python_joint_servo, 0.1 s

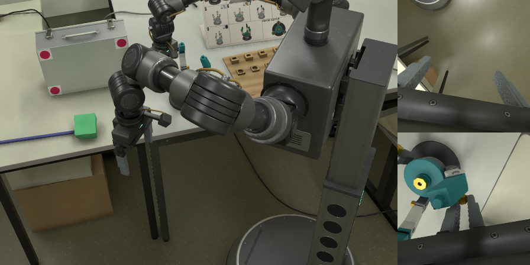R joints 93 13 -114 62 -69 11 162, 642 -190 177, 3 -1 -100, 35 94 0, 15. L joints -3 135 13 122 -67 41 137, 359 455 483, 0 0 -100, 0 100 0, 110. Torso joints 772. Base. Camera -198 1213 1494, 31 -63 -71, -91 -42 -3
right.servo_j([1.616, 0.223, -1.991, 1.082, -1.213, 0.192, 2.821])
right.gripper.move(0.015)
left.servo_j([-0.058, 2.359, 0.222, 2.128, -1.178, 0.712, 2.391])
left.gripper.move(0.110)
torso.move(0.772)
base.move(0.000, 0.000, 0.000)

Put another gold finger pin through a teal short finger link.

right.servo_j([1.617, 0.231, -1.981, 1.115, -1.220, 0.180, 2.840])
right.gripper.move(0.000)
left.servo_j([-0.054, 2.357, 0.221, 2.130, -1.179, 0.712, 2.391])
